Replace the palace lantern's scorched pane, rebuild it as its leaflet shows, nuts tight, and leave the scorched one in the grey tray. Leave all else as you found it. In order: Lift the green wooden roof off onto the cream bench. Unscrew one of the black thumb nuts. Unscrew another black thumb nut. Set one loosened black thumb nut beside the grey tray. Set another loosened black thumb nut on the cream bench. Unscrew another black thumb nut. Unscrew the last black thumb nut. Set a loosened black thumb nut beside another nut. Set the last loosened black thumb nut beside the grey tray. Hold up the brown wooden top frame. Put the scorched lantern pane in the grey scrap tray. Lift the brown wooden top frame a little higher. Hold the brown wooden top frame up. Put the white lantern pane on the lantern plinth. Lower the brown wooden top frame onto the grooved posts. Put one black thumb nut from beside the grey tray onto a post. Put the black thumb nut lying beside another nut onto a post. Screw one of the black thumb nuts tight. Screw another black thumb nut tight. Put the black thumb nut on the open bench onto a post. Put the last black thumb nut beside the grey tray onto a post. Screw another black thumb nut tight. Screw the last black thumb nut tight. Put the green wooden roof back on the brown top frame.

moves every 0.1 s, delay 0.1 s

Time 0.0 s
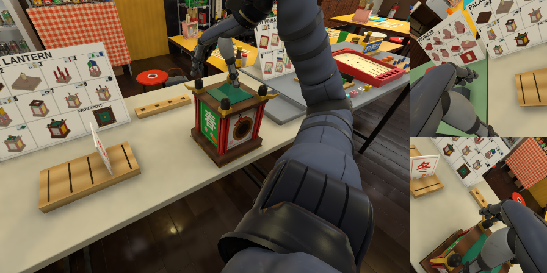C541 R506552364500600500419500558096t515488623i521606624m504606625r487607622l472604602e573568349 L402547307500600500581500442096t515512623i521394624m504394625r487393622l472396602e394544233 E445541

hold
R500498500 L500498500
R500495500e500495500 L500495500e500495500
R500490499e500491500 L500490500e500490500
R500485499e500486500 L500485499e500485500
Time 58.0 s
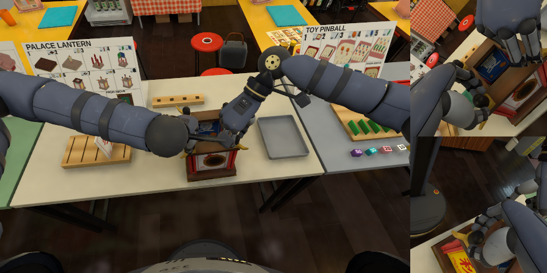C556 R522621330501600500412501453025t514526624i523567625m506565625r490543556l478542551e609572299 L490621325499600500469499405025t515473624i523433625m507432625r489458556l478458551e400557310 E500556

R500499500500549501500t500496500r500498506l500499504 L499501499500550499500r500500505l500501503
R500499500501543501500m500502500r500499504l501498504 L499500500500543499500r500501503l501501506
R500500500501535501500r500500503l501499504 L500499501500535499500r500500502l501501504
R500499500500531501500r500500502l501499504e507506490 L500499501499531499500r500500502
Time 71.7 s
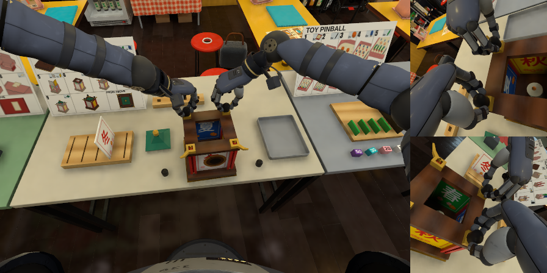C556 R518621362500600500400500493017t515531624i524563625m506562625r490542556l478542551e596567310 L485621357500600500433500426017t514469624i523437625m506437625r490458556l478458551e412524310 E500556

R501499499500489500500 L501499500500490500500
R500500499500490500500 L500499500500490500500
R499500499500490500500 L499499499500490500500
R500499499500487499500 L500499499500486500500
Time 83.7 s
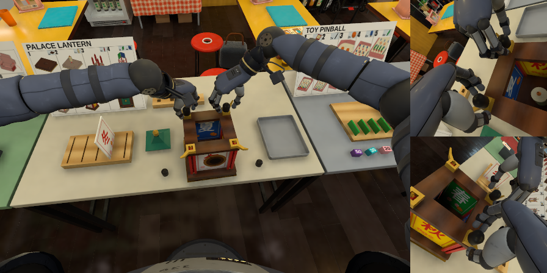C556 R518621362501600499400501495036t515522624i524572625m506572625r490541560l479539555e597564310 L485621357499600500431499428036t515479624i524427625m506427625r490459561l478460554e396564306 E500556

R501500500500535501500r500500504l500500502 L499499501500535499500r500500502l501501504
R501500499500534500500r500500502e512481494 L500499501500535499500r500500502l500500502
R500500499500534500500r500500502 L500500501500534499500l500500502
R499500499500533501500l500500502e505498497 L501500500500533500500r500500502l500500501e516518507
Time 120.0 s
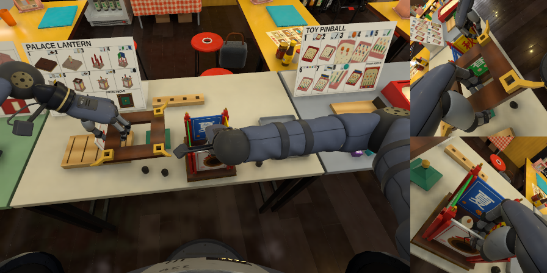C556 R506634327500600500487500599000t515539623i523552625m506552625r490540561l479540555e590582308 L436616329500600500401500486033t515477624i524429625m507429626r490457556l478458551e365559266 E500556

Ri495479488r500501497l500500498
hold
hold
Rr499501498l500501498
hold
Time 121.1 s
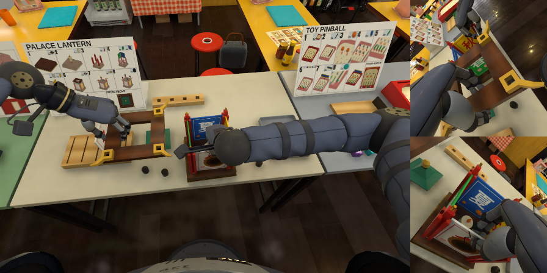C556 R506634327500600500487500599000t515540623i522552625m506552625r490542556l478542551e591582308 L436616329500600500401500486033t515477624i524429625m507429626r490457556l478458551e365559266 E500556

R500489500
R500486499
R500484499
R500478500 Lm499516494
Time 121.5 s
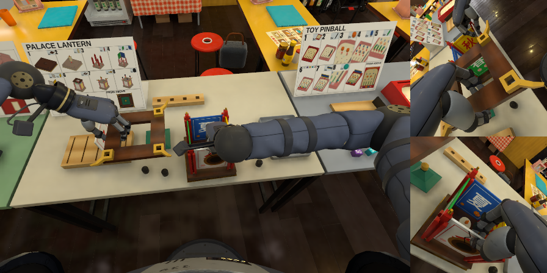C556 R506629327500600500487500599000t515540623i522552625m506552625r490542556l478542551e591579309 L436616329500600500401500486033t515477624i524429625m507429626r490457556l478458551e365559266 E500556

R500472500e499482507
R500469499
R500468499
R500467500
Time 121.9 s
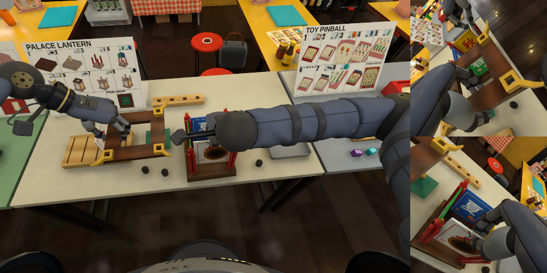C556 R506617327500600500487500599000t515540623i522552625m506552624r490542556l478542551e590572311 L436616329500600500401500486033t516477624i524429625m506429626r490457556l478458551e365559266 E500556

R500467500
R500468500
R500468500
R500468499e497478505
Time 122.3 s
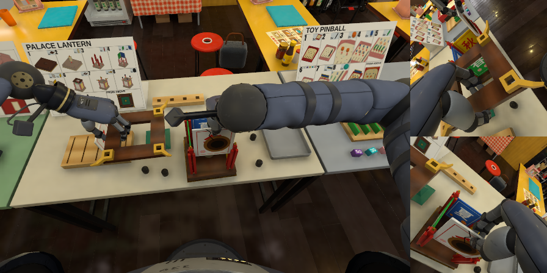C556 R506602327500600500487500599000t515540623i522552625m506552624r490542556l478542551e589565313 L436616329500600500401500486033t516477624i524429625m506429626r490457556l478458551e365559266 E500556

R500468500e498471504
R500472500e501471503
R500478500t505541473r500501500e500476502
R500487500e500488500
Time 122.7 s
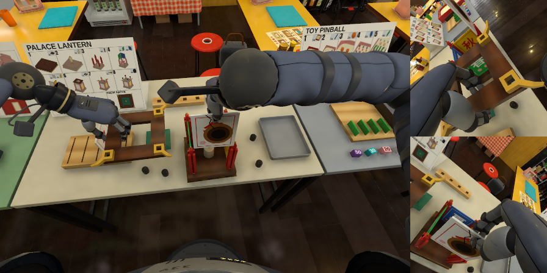C556 R506591327500600500487500599000t516540623i522552625m506552624r490542556l478542551e589556315 L436616329500600500401500486033t516477624i524429625m506429626r490457556l478458551e365559266 E500556

R500495500
hold
hold
hold
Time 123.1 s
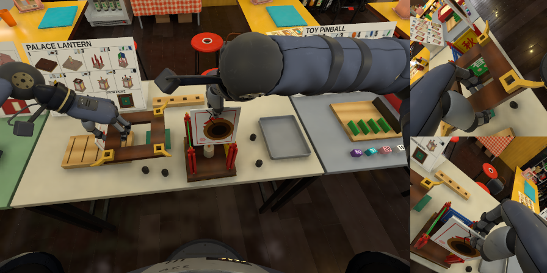C556 R506588327500600500487500599000t515540623i522553625m506552625r490543556l478542550e589553315 L436616329500600500401500486033t516477624i524429625m506429626r490457556l478458551e365559266 E500556

hold
R511499508
R522499517
R533500525
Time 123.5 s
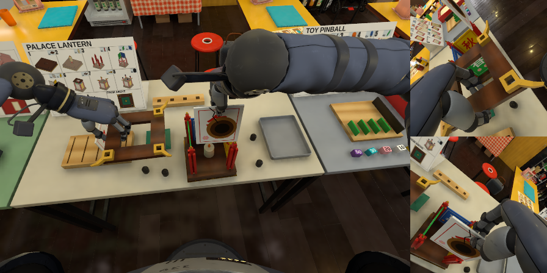C556 R511588331500600500487500599000t515540623i522553625m506552625r490543556l478542550e594553312 L436616329500600500401500486033t516477624i524429625m506429626r490457556l478458551e366559266 E500556

R540500531
R542499533500501500500
R542500533
R541500533
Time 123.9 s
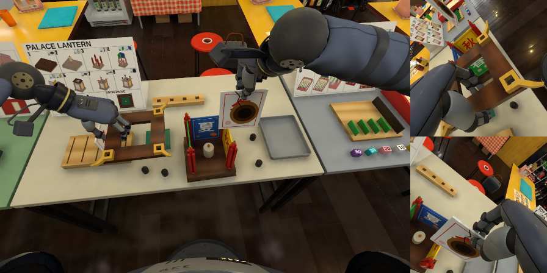C556 R526588343500600500488500599000t515540623i522553625m506552625r490543556l478542550e606555304 L436616329500600500401500486033t516477624i524429625m506429626r490457556l478458551e365559266 E500556

R541499533
R542499533500501500500e518498482
R542500533e517498483
R542500532501501500500e511500487
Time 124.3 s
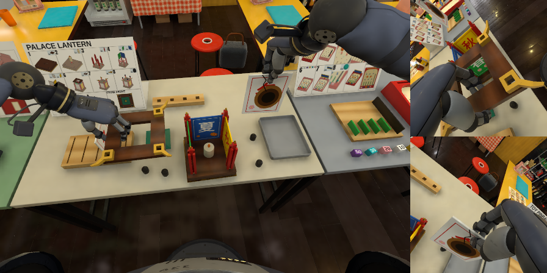C556 R547587360500600499488501599000t515540623i522553625m506552625r490543556l478542550e618555293 L436616329500600500401500486033t516477624i524429625m506429626r490457556l478458551e365559266 E500556

R541499532e508502490
R541500533501501500500e506499493
R541504532
R540509531
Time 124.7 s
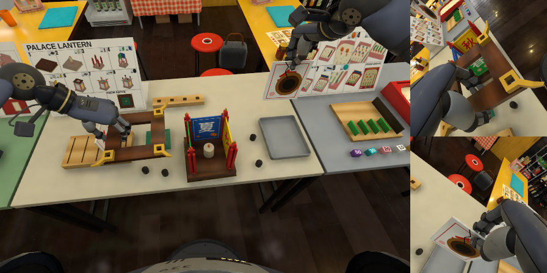C556 R564588373500600500489500599000t515540623i522553625m506552625r490543556l478542550e620555291 L436616329500600500401500486033t516477624i524429625m506429626r490457556l478458551e365559266 E500556

R537519529500501500500
R529532523t504541474
R519543516
R509550508
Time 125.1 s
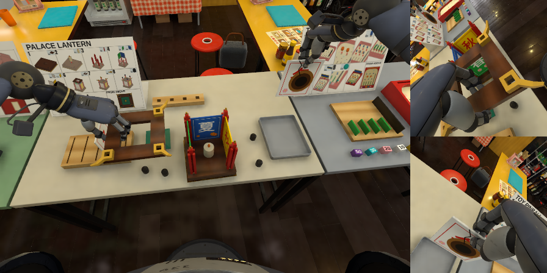C556 R579602385500600499490501600000t515540623i522553625m506552625r490543556l478542550e620561290 L436616329500600500401500486033t516477624i524429625m506429626r490457556l478458551e365559266 E500556

R503552501e500517496
R500552497e500515496
R500549494502500500500
R501541488508500501500
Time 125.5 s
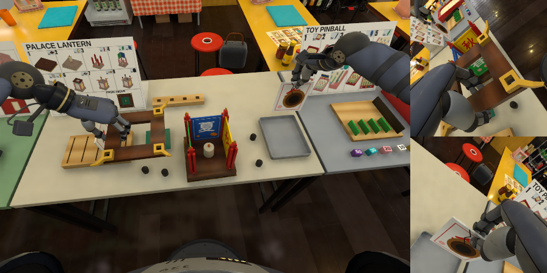C556 R580625385500600500490500600000t515540623i522553625m506552625r490543556l478542550e620568289 L436616329500600500401500486033t516477624i524429625m506429626r490457556l478458551e365559266 E500556

R502532482515501501500
R503526476518501502500
R502523474518500502500
R502522476517499502500
